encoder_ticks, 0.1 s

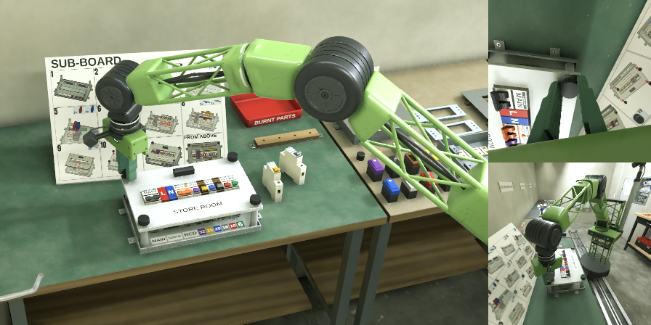R joints -11 55 58 0 67 -62, 1071 204 79, 0 0 -100, 96 -28 0, 23. Torso joints 566. Base. Camera 176 1213 1165, 40 -68 -61, -84 -54 5
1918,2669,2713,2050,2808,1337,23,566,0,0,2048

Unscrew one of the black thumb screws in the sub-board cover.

1919,2669,2713,2050,2809,1109,10,566,0,0,2048
